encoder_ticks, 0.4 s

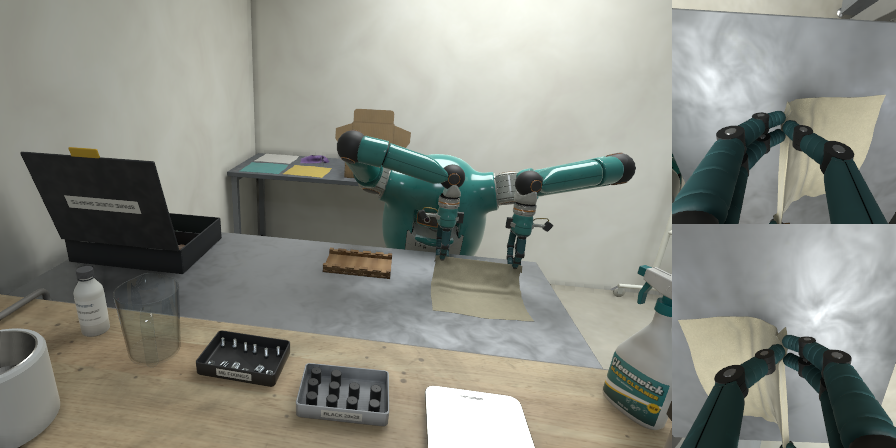R joints 145 46 -92 115 -68 75 96, 386 8 83, 7 0 -100, -100 1 -7, 0, tips 0 -8 147, 12 6 147, -12 6 148. L joints 142 89 -99 133 -72 80 70, 392 216 83, 8 0 -100, 100 -2 8, 0, tips 0 8 146, 12 -6 147, -12 -5 147. Torso joints 373. Base. Camera 1613 -125 621, -92 -15 -36, -17 98 3
3696,2570,999,3359,1278,2898,3137,0,0,-8,147,12,6,147,-12,6,148,3669,3055,926,3563,1229,2960,2840,0,0,8,146,12,-6,147,-12,-5,147,373,0,0,2048

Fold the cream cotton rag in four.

3700,2589,1027,3378,1341,2920,3126,0,0,2,143,12,-1,145,-12,-1,145,3714,3049,916,3575,1313,2987,2863,0,0,-1,143,12,0,145,-12,0,145,373,0,0,2048
